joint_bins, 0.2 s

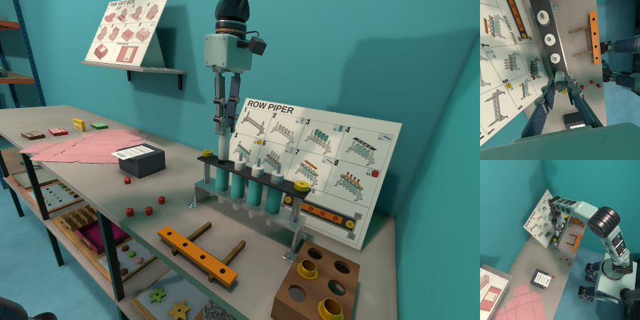R joints -8 28 -35 99 19 58 57, 497 -158 1042, 1 0 -100, -100 1 -1, 25. Torso joints 399. Base. Camera 89 -453 1165, 79 48 -39, 54 -83 8

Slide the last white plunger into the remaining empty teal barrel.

130 130 129 130 130 124 126 27 128 128 128 128
